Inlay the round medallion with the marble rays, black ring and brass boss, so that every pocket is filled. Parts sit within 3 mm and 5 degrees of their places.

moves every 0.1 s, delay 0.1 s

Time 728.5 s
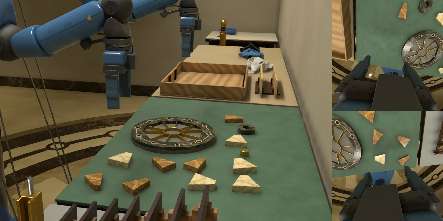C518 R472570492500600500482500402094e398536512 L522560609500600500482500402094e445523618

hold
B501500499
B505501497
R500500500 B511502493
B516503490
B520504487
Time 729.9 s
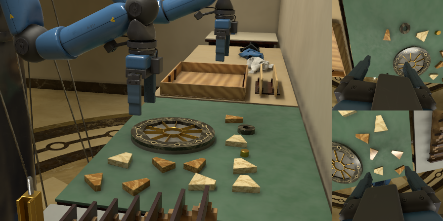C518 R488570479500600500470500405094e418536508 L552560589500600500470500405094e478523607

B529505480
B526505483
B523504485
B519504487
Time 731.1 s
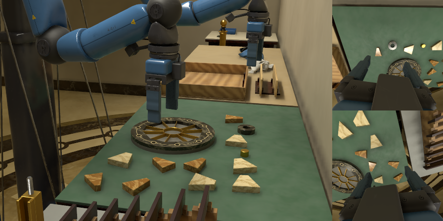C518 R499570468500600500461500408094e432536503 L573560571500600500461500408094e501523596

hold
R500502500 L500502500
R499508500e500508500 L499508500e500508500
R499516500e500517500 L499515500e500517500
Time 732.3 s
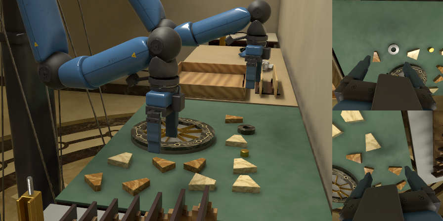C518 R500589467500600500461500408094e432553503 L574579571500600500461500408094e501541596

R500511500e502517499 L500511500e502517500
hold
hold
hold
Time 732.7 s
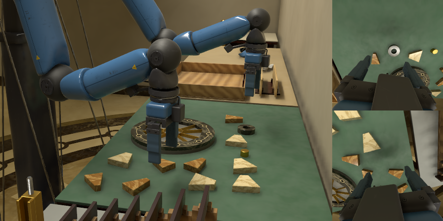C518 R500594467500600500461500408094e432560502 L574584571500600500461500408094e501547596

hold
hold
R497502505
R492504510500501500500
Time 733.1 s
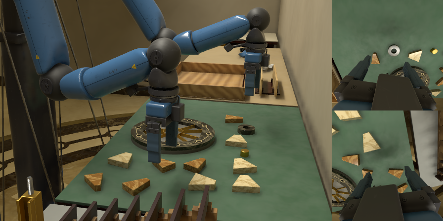C518 R500594467500600500461500408094e432560503 L574584571500600500461500408094e501547596

R487506517500502500500 L500500501
R482508523500502500478
R477511529500502500500
R474513533
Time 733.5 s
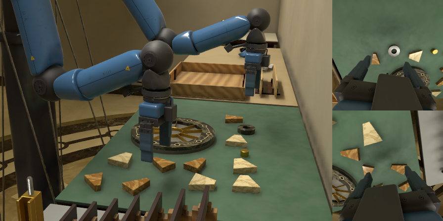C518 R494596475500600500459500409094e425561507 L574584571500600500461500408094e501547596

R473514535500502500500
R472514535
R473513534501502500500
R476512531501502500500
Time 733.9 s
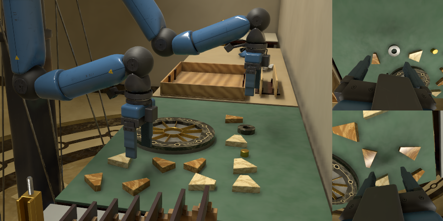C518 R483603490500600499457499410072e408562514 L574584571500600500461500408094e501547596

R480510525500502500500
R485508519500502500500
R490505513
R494503508
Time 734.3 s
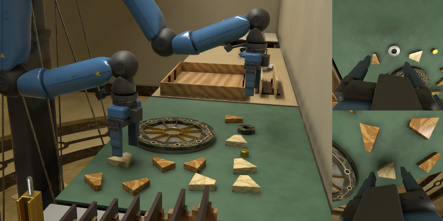C518 R474607502500600499454499411072e396561516 L574584571500600500461500408094e501547596

hold
hold
R500500500
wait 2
R500505500500501500500
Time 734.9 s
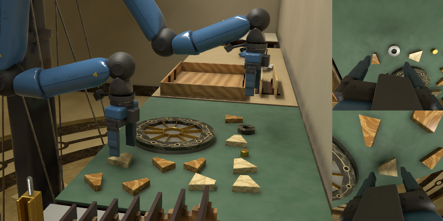C518 R472608504500600500454500411072e394561516 L574584571500600500461500408094e501547596

R500510500
R500511500
R500510500
R500508500
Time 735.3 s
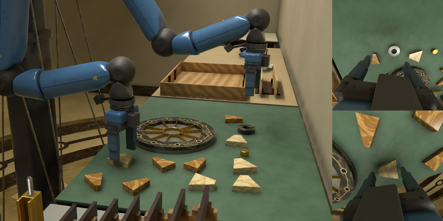C518 R472611504500600500453500412072e394561516 L574584571500600500461500408094e501547596

R500505500
hold
hold
R500500500500500500474
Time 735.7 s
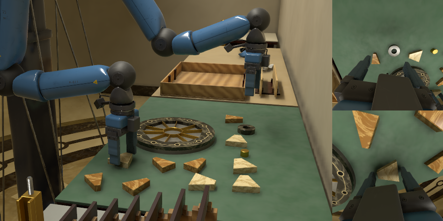C518 R472614504500600500453500412072e393560516 L574584571500600500461500408094e501547596

hold
hold
hold
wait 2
R500498501
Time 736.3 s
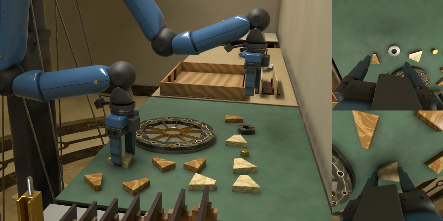C518 R472614504500600500453500412058e393560516 L574584571500600500461500408094e501547596

R500492501
R500486501500501500500
R502482504500504500500
R504481509500507500500
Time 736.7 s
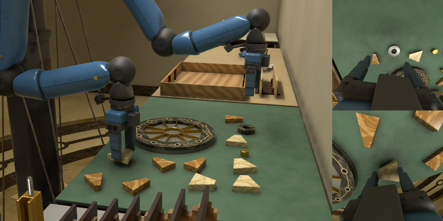C518 R472610505500600500452500412058e394561516 L574584571500600500461500408094e501547596

R508484516500510500500
R512488525500513500500
R517491533501515500500
R520495539501515500500 L500500500
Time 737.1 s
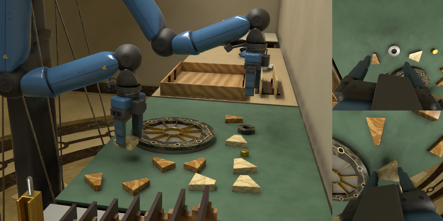C518 R477604513500600499437499422058e398561513 L574584571500600500461500408094e501547596

R521498544500515500500
R522500546500515500500
R521501543501514500500
R518502538501514500500
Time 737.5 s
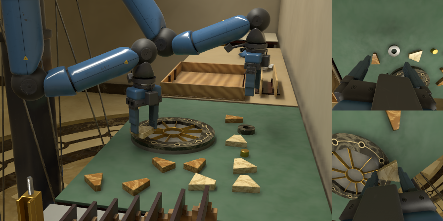C518 R487603532500600499421499439058e410562513 L574584571500600500461500408094e501547596

R514503529501515499500
R511503521501514499500
R507503513500511500500
R503502507500507500500
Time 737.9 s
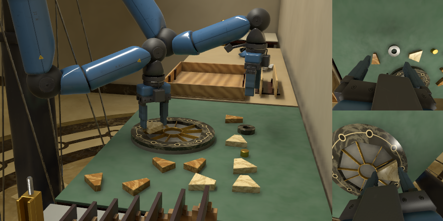C518 R493604544500600500410500457058e419562516 L574584571500600500461500408094e501547596

R501501503
hold
R500499500
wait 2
R500504500
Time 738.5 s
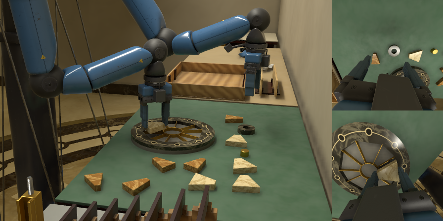C518 R493605545500600500408500461058e421562516 L574584571500600500461500408094e501547596

R500508500
R500509499
R500508499
R499507500
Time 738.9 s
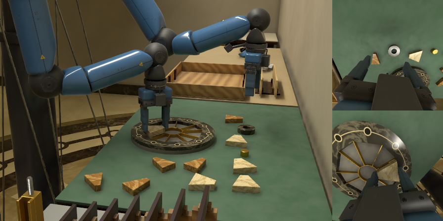C518 R494608545500600500408500461058e420562516 L574584571500600500461500408094e501547596

R499507500
hold
R500500500
hold
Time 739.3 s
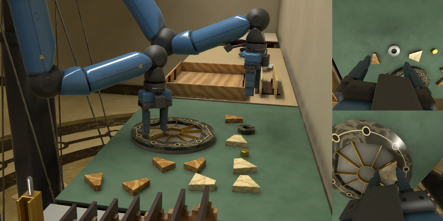C518 R493610545500600500408500461046e420562516 L574584571500600500461500408094e501547596

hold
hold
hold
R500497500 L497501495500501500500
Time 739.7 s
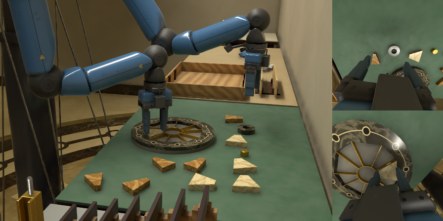C518 R493610545500600500408500461046e420562516 L574584571500600500461500408094e501547596

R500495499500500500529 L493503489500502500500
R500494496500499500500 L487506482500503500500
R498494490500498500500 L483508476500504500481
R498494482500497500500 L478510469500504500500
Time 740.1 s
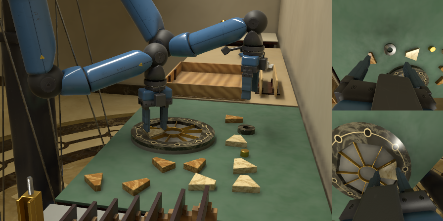C518 R493608544500600500409500460048e420562516 L570586565500600500458500409094e499548595

R498495474500496500500 L475511464500504500500
R497497465500496500500 L474512462500504500500
R496499457500496500500 L474512461499504500500
R496499453500496500500 L473513460499504501500
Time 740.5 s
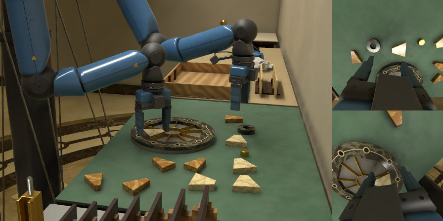C518 R492606531500600500411500454075e416562514 L558591549500600500452500412075e493550590

R495500452499496500500 L473513460500504501500
R495500451499496500500 L473512460500504500500
R495500450499496500500 L473512460499504500500
R496499450499496500500 L473512461499504500500
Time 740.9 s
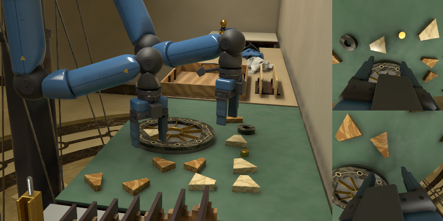C518 R490606509500600501414500449075e411562513 L546597531500600500447500415075e487551584

R496499450499496500500 L473512461500504500500
R496500449499496500500 L473513460500504500500
R496501450499496500500 L473512461499504500500
R497502453499496500500 L474511463499504500500
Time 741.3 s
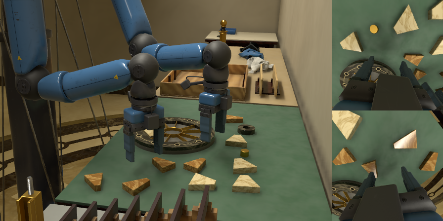C518 R487606487500600500417501444075e413562513 L534603514500600500442500419075e484549576

R497502458499496500500 L477510467500504500500
R497503465499496500500 L482508473500504500500
R498503473499496500500 L486506479499504500500
R499502483500497500500 L491504487499504500500
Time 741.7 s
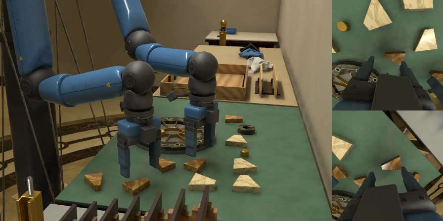C518 R485607469500600500421501438075e417562510 L524607500500600500437501423075e482546568

R500501490500498500500 L495502493
L497500497
R500500499 L499500499
hold
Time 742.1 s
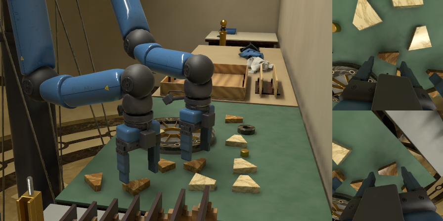C518 R485608466500600500423501436075e419562508 L522608497500600500435500424075e481545566

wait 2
L500505501500501500500
L500510501
L499512501
L500510500
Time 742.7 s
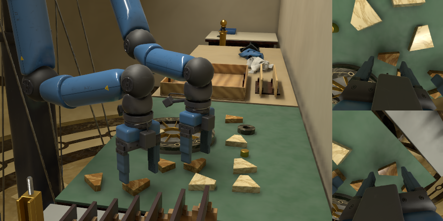C518 R485608466500600500423500436075e419562508 L522610497500600500434500425075e481545566

L500507500
L500504500
hold
hold
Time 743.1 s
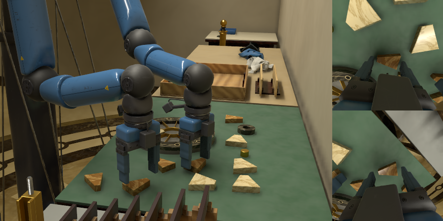C518 R485608466500600500423500436075e419562508 L522614497500600500434500425075e481544566

L500500500500500500474
hold
hold
hold
hold
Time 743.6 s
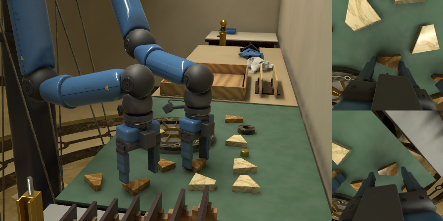C518 R485608466500600500423500436075e419562508 L522614497500600500434500425061e481544566

hold
L500498500
L500492500
L499486501500501500500
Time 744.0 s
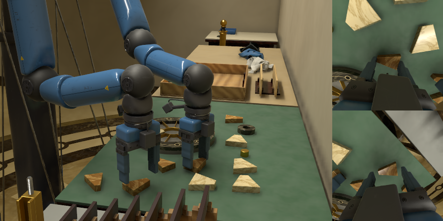C518 R485608466500600500423500436075e419562508 L522614497500600500434500425061e481544566

L498483504500504500500
L495481509500508500500
L492483516500513500500
L488488524500516501500
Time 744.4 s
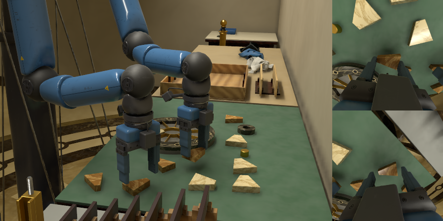C518 R485608465500600500423500436075e419562508 L520606500500600499427500431061e480547568

L484492531501517501500
L481495537501518500500
L479498541500517500500
L477500544500517500500
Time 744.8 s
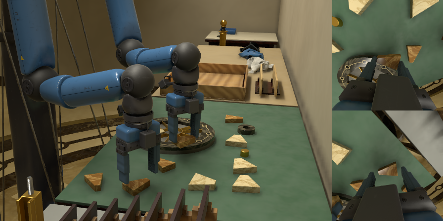C518 R485608466500600500423500436075e419562508 L513603515500600500412500453061e473554580

L477500544501518500500
L478500544501518500500
L478501543500517500500
L478502543500517500500
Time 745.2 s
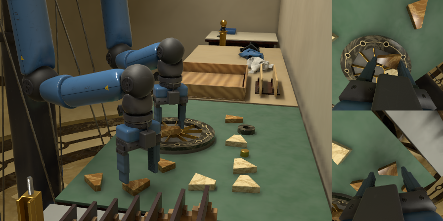C518 R485608466500600500423501436075e419562508 L503603535500600500402500479061e463561598

L480502540501517500500
L482502535501517500500
L486503526500517501500
L490504519500517501500
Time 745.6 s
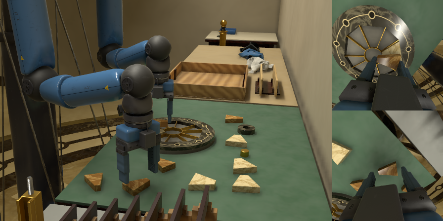C518 R485608466500600500423500436075e419562508 L495604552500600500400500506061e452562615

L494504512500513500500
L496502507500507500500
L498501503500503500500
hold
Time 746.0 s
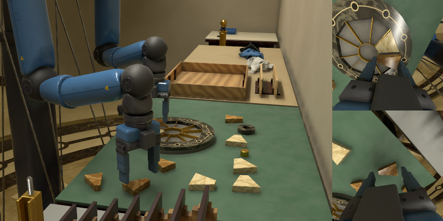C518 R485608466500600500423500436075e419562508 L493605557500600500402500522061e448562621

hold
L500499500
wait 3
R500504500 L500504500
R501508501 L500508500
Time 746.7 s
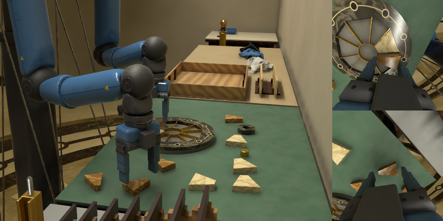C518 R485608466500600500423500436075e419562508 L493605557500600500403500522061e448562621

R501509501 L500509500
R500509500 L500508500
R500508500 L500507500
R500506500 L500506500
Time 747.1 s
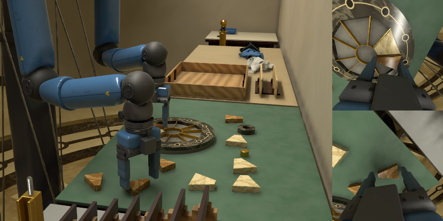C518 R486612466500600500423500436075e419562509 L493609557500600500403500522061e447562621

R500504500 L500503500
L500502500
R500501500
hold
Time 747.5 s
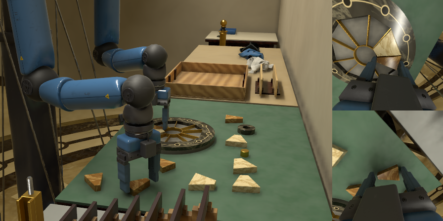C518 R486614466500600500423500436075e418562509 L493611557500600500403500522061e447562621

hold
hold
R500499500500500500474 L500499500500501500510
L500499500500501500506
hold
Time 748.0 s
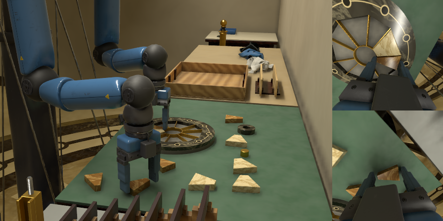C518 R486614466500600500423500436075e418562509 L493611557500600500403500523061e447562621

hold
hold
hold
hold
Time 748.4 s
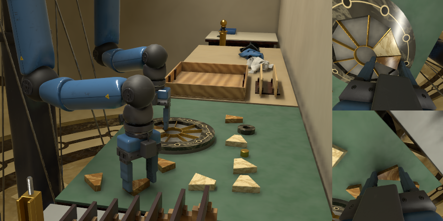C518 R486614466500600500423500436061e418562509 L493611557500600500403500523067e447562621

hold
R500496500 L500498500
R500489500 L500496500
R500483502 L501493500500497500505
R501481506500498500500 L504492499500493500500
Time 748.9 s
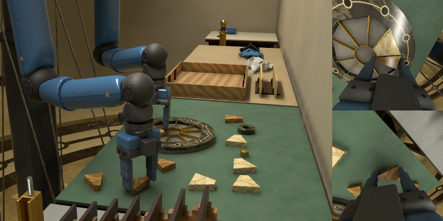C518 R486612466500600500423500436061e419562509 L493610557500600500403500523067e447562621

R502483513500497500500 L509492498500489500500
R504486521500496500500 L514494497500485500500
R506490529500495500500 L520496496500483500500
R507493536500495500500 L524497494501482500500
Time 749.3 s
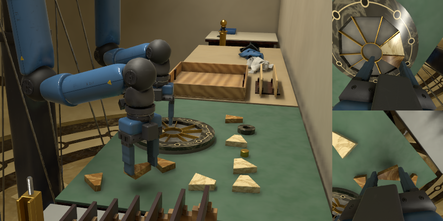C518 R487604471501600500426500433061e418562510 L497607556500600500400500507072e449562618

R508496541500495501500 L528498493501482500500
R509499544501495500500 L530499493500482499500
R509500546501495500500 L531499493500482499500
R509500546501495500500 L531499492500482500500
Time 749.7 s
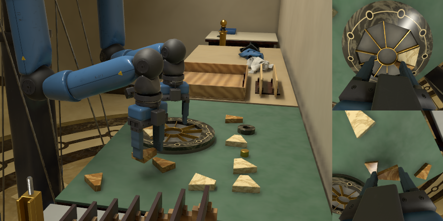C518 R491603489500600499431500428061e416562512 L509606553500600500402500479072e456562610

R509500546501495500500 L531500492500482500500
R509500546500495500500 L531500493500482500500
R509500546500495500500 L531499493500482499500
R509500546501495500500 L531499492500482499500
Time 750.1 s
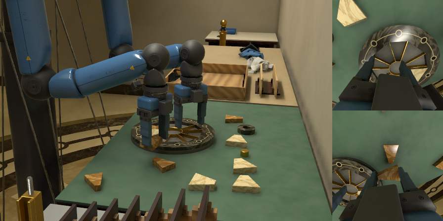C518 R495603510500600499437499422061e417562513 L523606549499600500412499452072e465561602

R509501543501496500500 L531499492500482500500
R509502539501496500500 L531500493500483500500
R507503533501495499500 L531500493500483499500
R505503525501495499500 L531500492500482499500
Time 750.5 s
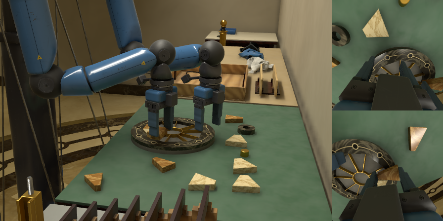C518 R499603528500600499442499418061e422562515 L537606545499600500429500430072e475558595

R503503517500496500500 L530500492500482500500
R502502510500497500500 L528501493500482500500
R501501505 L523502494500482499500
L519503496500482499500
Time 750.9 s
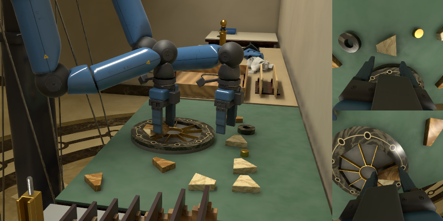C518 R501605537500600500448500415061e425561516 L550607542499600500451500413072e486553589

L513502497499484500500
L508501498499488500500
L504501499500493500500
hold
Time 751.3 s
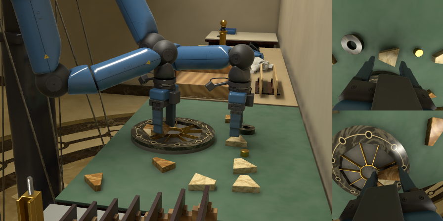C518 R501605537500600500448500415061e425561517 L556608540499600500473500404072e491550586

hold
hold
hold
R501504500500499500500 L499504500
R501508500 L499508500
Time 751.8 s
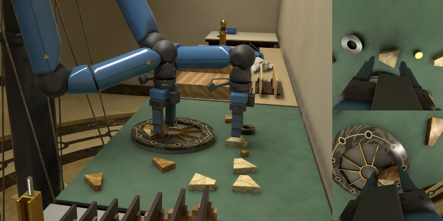C518 R501605537500600500448500415061e425561517 L557608540499600500475500403072e492550586

R501509500 L499509500
R500509500 L499509500
R500508500 L500508500
R500506500 L500506500
